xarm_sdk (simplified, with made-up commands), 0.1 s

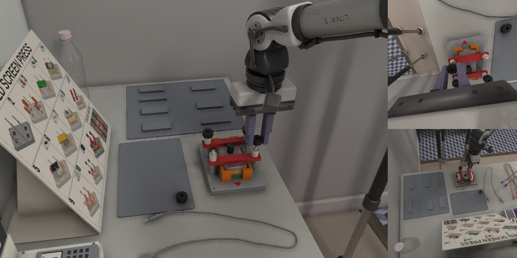R 549 120 846, 0 0 -100, 95 30 0, 21. Base. Camera 619 706 1268, 8 -82 -57, -100 -10 0
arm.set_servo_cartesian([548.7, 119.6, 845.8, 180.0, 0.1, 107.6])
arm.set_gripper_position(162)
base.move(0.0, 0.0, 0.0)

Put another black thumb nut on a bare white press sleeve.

arm.set_servo_cartesian([548.7, 119.6, 838.8, 179.9, 0.1, 107.6])
arm.set_gripper_position(102)
base.move(-0.1, 0.1, 0.0)
